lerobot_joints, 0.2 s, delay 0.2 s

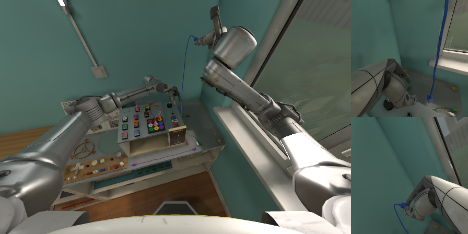R joints 57 36 -36 128 5 -96 126, 680 -100 1481, 72 58 -39, 67 -72 16, 1, tips 16 38 134, 17 62 136, 7 48 69, -11 47 60. L joints 63 31 -63 74 81 -42 27, 755 -13 1094, -24 -42 -87, -87 49 0, 22, tips 14 -24 134, 16 -77 135, 7 -47 80, -11 -43 71. Torso joints 941. Base. Head 0 49. Camera 137 -1 1636, 66 0 -75, 0 -100 0
{"right_j1.pos": 57.1, "right_j2.pos": 35.8, "right_j3.pos": -36.2, "right_j4.pos": 127.9, "right_j5.pos": 5.0, "right_j6.pos": -96.3, "right_j7.pos": 125.8, "right_grip.pos": 1, "right_thumb_x.pos": 16.5, "right_thumb_y.pos": 37.7, "right_thumb_z.pos": 133.9, "right_index_x.pos": 17.2, "right_index_y.pos": 61.6, "right_index_z.pos": 135.6, "right_middle_x.pos": 6.9, "right_middle_y.pos": 48.3, "right_middle_z.pos": 68.7, "right_ring_x.pos": -10.7, "right_ring_y.pos": 46.8, "right_ring_z.pos": 60.3, "left_j1.pos": 63.5, "left_j2.pos": 30.5, "left_j3.pos": -62.7, "left_j4.pos": 73.7, "left_j5.pos": 80.9, "left_j6.pos": -42.4, "left_j7.pos": 26.9, "left_grip.pos": 21, "left_thumb_x.pos": 14.3, "left_thumb_y.pos": -24.4, "left_thumb_z.pos": 134.0, "left_index_x.pos": 16.3, "left_index_y.pos": -77.4, "left_index_z.pos": 135.5, "left_middle_x.pos": 6.9, "left_middle_y.pos": -47.0, "left_middle_z.pos": 80.0, "left_ring_x.pos": -10.7, "left_ring_y.pos": -43.5, "left_ring_z.pos": 71.1, "t1.pos": 940.6, "forward.pos": 0.0, "left.pos": 0.0, "turn_left.pos": 0.0, "pan.pos": 0.0, "tilt.pos": 48.7}

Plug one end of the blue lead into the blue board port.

{"right_j1.pos": 57.0, "right_j2.pos": 35.8, "right_j3.pos": -36.2, "right_j4.pos": 127.9, "right_j5.pos": 4.9, "right_j6.pos": -96.2, "right_j7.pos": 125.8, "right_grip.pos": 0, "right_thumb_x.pos": 18.6, "right_thumb_y.pos": 44.7, "right_thumb_z.pos": 131.9, "right_index_x.pos": 18.2, "right_index_y.pos": 54.3, "right_index_z.pos": 133.3, "right_middle_x.pos": 6.8, "right_middle_y.pos": 47.9, "right_middle_z.pos": 68.3, "right_ring_x.pos": -10.7, "right_ring_y.pos": 46.1, "right_ring_z.pos": 60.6, "left_j1.pos": 63.4, "left_j2.pos": 30.0, "left_j3.pos": -62.8, "left_j4.pos": 73.4, "left_j5.pos": 80.6, "left_j6.pos": -42.0, "left_j7.pos": 26.7, "left_grip.pos": 21, "left_thumb_x.pos": 14.3, "left_thumb_y.pos": -24.2, "left_thumb_z.pos": 134.0, "left_index_x.pos": 16.4, "left_index_y.pos": -76.9, "left_index_z.pos": 135.5, "left_middle_x.pos": 6.8, "left_middle_y.pos": -47.1, "left_middle_z.pos": 79.9, "left_ring_x.pos": -10.7, "left_ring_y.pos": -43.4, "left_ring_z.pos": 71.0, "t1.pos": 940.8, "forward.pos": 0.1, "left.pos": 0.0, "turn_left.pos": 0.0, "pan.pos": -0.1, "tilt.pos": 48.7}
